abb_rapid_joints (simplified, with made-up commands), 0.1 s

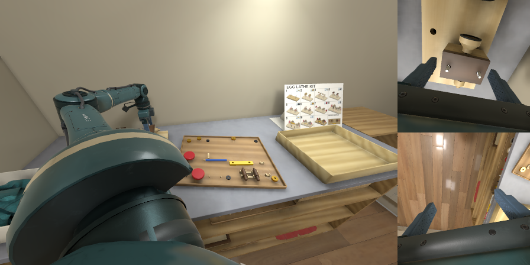R joints 126 22 -104 78 -57 97 -126, 479 -95 334, 0 0 -100, 0 100 0, 110. L joints 75 106 -87 62 100 -82 -67, 184 755 95, 2 0 -100, 37 93 0, 97. Torso joints 367. Base. Head 57 34. Camera 77 74 494, 45 69 -57, 84 -54 0
T_ROB_R: MoveAbsJ [126.2,21.6,-104.3,77.6,-57.4,97.4,-126.0], v10, fine, tool0;
T_ROB_R: g_MoveTo 110.0;
T_ROB_L: MoveAbsJ [75.3,106.5,-87.1,62.2,99.7,-81.6,-66.9], v10, fine, tool0;
T_ROB_L: g_MoveTo 97.3;
Set_torso [367.5];
Set_base [0.0,0.0,0.0];
Set_head [57.3,34.4];

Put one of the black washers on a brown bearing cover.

T_ROB_R: MoveAbsJ [126.2,21.6,-104.3,77.7,-57.4,97.4,-126.0], v10, fine, tool0;
T_ROB_L: MoveAbsJ [75.2,106.8,-84.8,62.4,98.8,-83.5,-66.6], v100, fine, tool0;
Set_base [0.1,0.0,0.0];
